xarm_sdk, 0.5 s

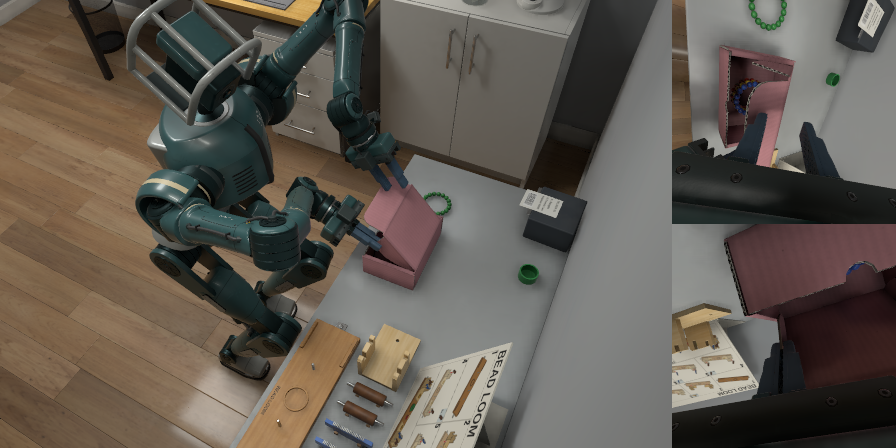R 456 -77 112, 92 -15 -36, 19 98 7, 2. L 461 36 201, 57 -9 -82, 81 -11 58, 40. Base. Camera 692 -789 1127, -27 57 -78, 93 35 -6
right.set_servo_cartesian([456.2, -76.8, 112.2, 169.5, 68.2, 159.2])
right.set_gripper_position(14)
left.set_servo_cartesian([461.2, 35.6, 201.5, 144.9, 0.5, 82.1])
left.set_gripper_position(306)
base.move(0.0, 0.0, 0.0)

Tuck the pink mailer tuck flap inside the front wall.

right.set_servo_cartesian([457.0, -77.3, 111.5, 169.3, 67.4, 159.0])
right.set_gripper_position(0)
left.set_servo_cartesian([461.4, 35.4, 182.3, 145.0, 0.4, 82.2])
left.set_gripper_position(308)
base.move(0.2, 0.1, 0.0)
